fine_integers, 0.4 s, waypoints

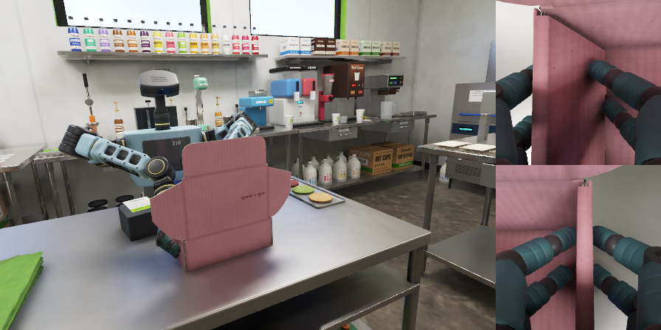R 708 -93 40, 71 3 -70, 5 -100 0, 6, tips 18 -7 130, 19 15 130, -19 15 129, -19 -13 128. L 695 116 36, 52 19 -83, 3 -98 -20, 25, tips 19 16 132, 19 -26 131, -19 -22 132, -19 29 131. Base. Camera 1343 -209 390, -88 41 -24, 43 90 -5
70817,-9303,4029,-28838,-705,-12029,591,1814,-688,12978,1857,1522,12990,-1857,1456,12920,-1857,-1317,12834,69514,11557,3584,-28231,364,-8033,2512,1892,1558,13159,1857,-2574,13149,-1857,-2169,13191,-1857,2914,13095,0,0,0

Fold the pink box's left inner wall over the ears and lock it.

70876,-9289,4020,-28757,-694,-12168,0,1874,-267,12832,1757,1027,12792,-1957,961,12722,-1857,-1328,12829,69525,11560,3539,-28220,364,-8031,0,1891,-732,11887,1857,1284,11206,-1857,1705,11037,-1857,-841,11506,-4,2,-4
